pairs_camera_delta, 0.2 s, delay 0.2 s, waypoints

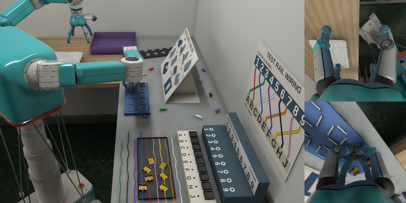R -117 -73 1540, -2 82 58, -5 -58 82, 22, tips 0 -17 123, 11 0 120, 0 18 123, -11 0 120. L -389 -345 1502, -2 82 58, 73 41 -55, 126, tips 0 73 123, 73 0 123, 0 -73 123, -73 0 123. Base. Camera 870, 2 -81 -58

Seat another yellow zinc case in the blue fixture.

R: position x=+0 y=+2 z=+2 rotation rx=+0.2 ry=-0.5 rz=-0.3 grip=-14 thumb thumb_x=+0 thumb_y=+5 thumb_z=-3 index index_x=+0 index_y=+0 index_z=+0 middle middle_x=+0 middle_y=-8 middle_z=-3 ring ring_x=+0 ring_y=+0 ring_z=+0 | L: position x=+0 y=+0 z=+0 rotation rx=+0.0 ry=+0.0 rz=+0.0 | base forward=-1 left=+0 turn_left=+0.0
